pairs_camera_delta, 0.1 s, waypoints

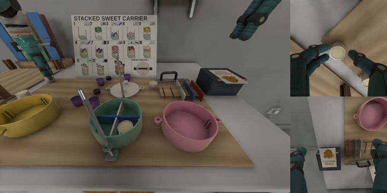R 248 -119 172, 0 80 61, -100 0 0, 126, tips 0 -75 146, 12 74 147, -12 74 147. L -440 -100 439, -1 80 60, 71 43 -56, 38, tips 0 28 146, 12 -27 146, -12 -27 147. Base. Head 0 37. Camera 233, 0 -80 -60

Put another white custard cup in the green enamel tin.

R: position x=+0 y=+0 z=+0 rotation rx=-0.1 ry=-0.2 rz=+0.3 | L: position x=+0 y=+5 z=+4 rotation rx=-0.2 ry=-0.4 rz=-0.5 grip=+1 thumb thumb_x=+0 thumb_y=+0 thumb_z=+0 index index_x=+0 index_y=+0 index_z=+0 middle middle_x=+0 middle_y=+0 middle_z=+0 | base forward=+0 left=+0 turn_left=+0.0 | head pan=+0.0 tilt=-0.4
